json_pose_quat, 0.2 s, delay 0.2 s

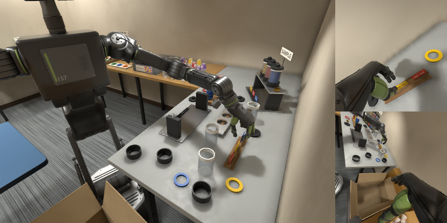R 473 -280 368, 0 -1 -100, 46 89 -1, 96, tips 15 -12 123, 21 106 124, 4 106 125, -13 107 122, -28 104 102. L 586 497 92, 0 0 -100, -93 -37 0, 17, tips 15 -31 125, 24 -63 126, 6 -63 126, -10 -40 66, -21 -39 59. Base. Camera 903 -39 573, -73 44 -53, 54 84 -6
{"right": {"position": [0.473, -0.280, 0.368], "rotation": [0.001, 0.236, 0.972, -0.004], "gripper": 0.096, "thumb": [0.015, -0.012, 0.123], "index": [0.021, 0.106, 0.124], "middle": [0.004, 0.106, 0.125], "ring": [-0.013, 0.107, 0.122], "little": [-0.028, 0.104, 0.102]}, "left": {"position": [0.586, 0.497, 0.092], "rotation": [0.001, 0.827, -0.562, 0.000], "gripper": 0.017, "thumb": [0.015, -0.031, 0.125], "index": [0.024, -0.063, 0.126], "middle": [0.006, -0.063, 0.126], "ring": [-0.010, -0.040, 0.066], "little": [-0.021, -0.039, 0.059]}, "base": [0.000, 0.000, 0.000]}

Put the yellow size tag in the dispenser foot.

{"right": {"rotation": [0.001, 0.236, 0.972, -0.003]}, "left": {"position": [0.587, 0.495, 0.085], "rotation": [-0.002, 0.825, -0.566, -0.003], "ring": [-0.010, -0.040, 0.067]}}
